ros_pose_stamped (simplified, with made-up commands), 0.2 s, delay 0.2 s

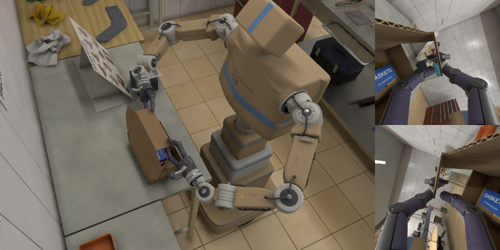R 477 -88 203, 18 98 6, 32 0 -95, 10, tips 0 -15 146, 0 12 146. L 479 87 203, 17 -98 6, -33 0 94, 11, tips 0 16 145, 0 -12 146. Base. Camera 741 679 1189, -30 -52 -80, -90 44 5
right_pose: {position: {x: 0.4771, y: -0.0876, z: 0.2030}, orientation: {x: -0.684, y: -0.047, z: -0.182, w: 0.705}}
right_gripper: {position: 0.0102}
right_thumb: {thumb_x: 0.0000, thumb_y: -0.0150, thumb_z: 0.1456}
right_index: {index_x: 0.0000, index_y: 0.0118, index_z: 0.1459}
left_pose: {position: {x: 0.4787, y: 0.0872, z: 0.2033}, orientation: {x: 0.684, y: -0.055, z: 0.180, w: 0.704}}
left_gripper: {position: 0.0114}
left_thumb: {thumb_x: 0.0000, thumb_y: 0.0158, thumb_z: 0.1455}
left_index: {index_x: 0.0000, index_y: -0.0122, index_z: 0.1460}
base: {forward: 0.0000, left: 0.0000, turn_left: 0.000}

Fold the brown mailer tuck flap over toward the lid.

right_pose: {position: {x: 0.4777, y: -0.0907, z: 0.2160}, orientation: {x: -0.698, y: 0.082, z: -0.108, w: 0.703}}
right_gripper: {position: 0.0194}
right_thumb: {thumb_x: 0.0000, thumb_y: -0.0194, thumb_z: 0.1455}
right_index: {index_x: 0.0000, index_y: 0.0169, index_z: 0.1461}
left_pose: {position: {x: 0.4793, y: 0.0901, z: 0.2160}, orientation: {x: 0.699, y: 0.074, z: 0.105, w: 0.704}}
left_gripper: {position: 0.0199}
left_thumb: {thumb_x: 0.0000, thumb_y: 0.0191, thumb_z: 0.1464}
left_index: {index_x: 0.0000, index_y: -0.0174, index_z: 0.1471}
base: {forward: 0.0000, left: 0.0001, turn_left: -0.001}
